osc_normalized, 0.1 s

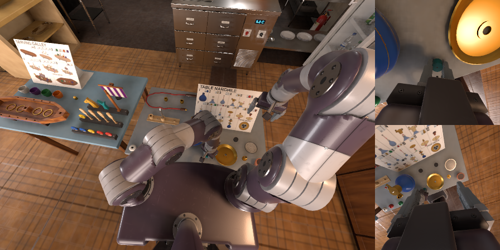R 378 -318 396, 13 -5 -99, -36 -93 0, 94. L 298 -119 22, 0 -1 -100, -71 -71 1, 26. Base. Camera 7 1 933, 49 2 -87, 4 -100 0

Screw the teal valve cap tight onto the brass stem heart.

[0.000, 0.000, 0.000, 0.000, 0.000, 0.000, -1.00, 0.001, 0.005, 0.062, 0.000, 0.000, 0.000, 1.00, 0.000, 0.000, 0.000]
